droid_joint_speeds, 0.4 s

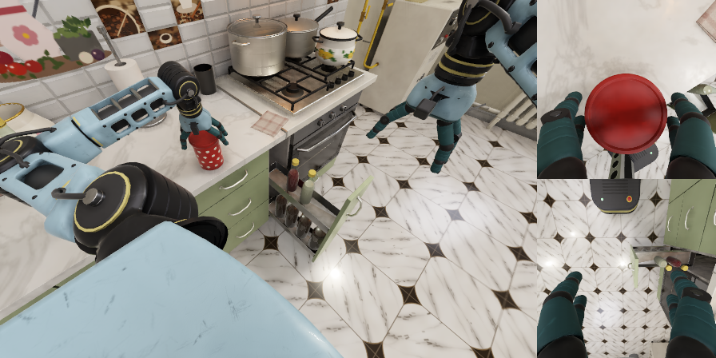R joints 108 -20 -87 29 -78 103 141, 516 95 1112, 0 0 -100, 0 100 0, 112, tips 19 -66 131, 19 66 131, -19 66 131, -19 -66 131. L joints 109 123 -103 120 -110 89 -36, 290 570 956, 15 21 -97, 83 -55 0, 112, tips 19 66 131, 19 -66 131, -19 -66 131, -19 66 131. Torso joints 692. Camera 104 59 1386, 42 46 -79, 74 -68 0

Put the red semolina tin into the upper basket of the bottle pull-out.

[0.00, 0.00, 0.00, 0.00, 0.00, 0.00, 0.00, 0.00, 0.000, 0.000, 0.000, 0.000, 0.000, 0.000, 0.000, 0.000, 0.000, 0.000, 0.000, 0.000, 0.00, 0.00, 0.00, 0.00, 0.00, 0.00, 0.00, 0.10, 0.000, -0.023, 0.001, 0.000, 0.021, 0.001, 0.000, 0.021, 0.001, 0.000, -0.021, 0.001, 0.000]
